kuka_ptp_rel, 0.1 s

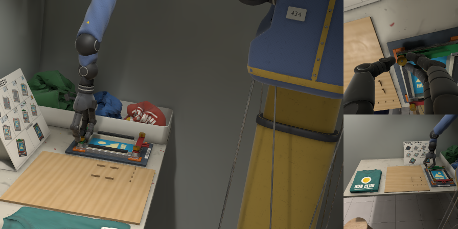R joints 49 100 -104 108 -35 -8 -90, 257 -765 73, 0 0 -100, -100 -3 0, 24, tips 0 -25 177, 15 22 178, -15 22 178. Torso joints 944. Camera 2032 233 803, -90 -33 -28, -38 92 15

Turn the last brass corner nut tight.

PTP_REL {A1 -1.17, A2 -0.06, A3 0.95, A4 0.03, A5 0.12, A6 0.10, A7 -9.92}
